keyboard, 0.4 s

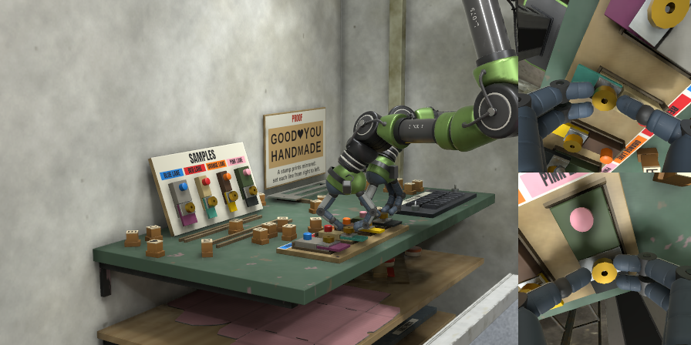R 301 397 1794, 5 100 4, 76 -6 65, 23, tips 0 -22 128, 12 17 130, -12 19 130. L 199 396 1646, 6 100 -1, -98 6 18, 22, tips 0 21 128, 12 -19 130, -12 -18 130. Base. Camera 435, 0 16 99, 100 1 0

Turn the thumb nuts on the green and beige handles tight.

R> w1 q51 z2 thumb 0 1 0 index 0 3 0 middle 0 2 0 L> q51 z2 middle 0 -2 0
